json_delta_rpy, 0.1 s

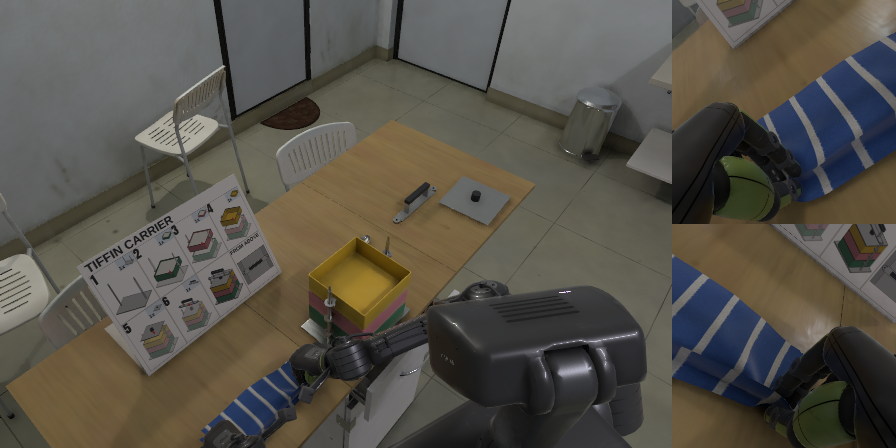R 443 54 16, -1 5 -100, 95 31 1, 1, tips 15 38 124, 20 53 126, 4 55 125, -13 55 123, -29 56 111. L 375 243 16, 2 -7 -100, -95 -32 0, 0, tips 15 -40 125, 22 -55 126, 4 -55 125, -13 -55 123, -30 -56 110. Base. Camera -76 281 1058, 62 -36 -69, -49 -87 1

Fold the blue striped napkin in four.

{"right": {"position": {"x": -1.4, "y": -0.8, "z": 0.6}, "grip": 0.48, "thumb": {"thumb_x": 0.6, "thumb_y": -2.8, "thumb_z": -0.7}, "index": {"index_x": 0.3, "index_y": 5.0, "index_z": -1.6}, "middle": {"middle_x": 0.0, "middle_y": 7.7, "middle_z": -1.2}, "ring": {"ring_x": 0.6, "ring_y": -2.4, "ring_z": -0.1}}, "left": {"position": {"x": -1.7, "y": -0.2, "z": 0.2}, "grip": 0.49, "thumb": {"thumb_x": 0.2, "thumb_y": 3.9, "thumb_z": 0.4}, "index": {"index_x": -0.4, "index_y": -5.0, "index_z": -0.9}, "middle": {"middle_x": -0.5, "middle_y": -7.2, "middle_z": -0.2}}}
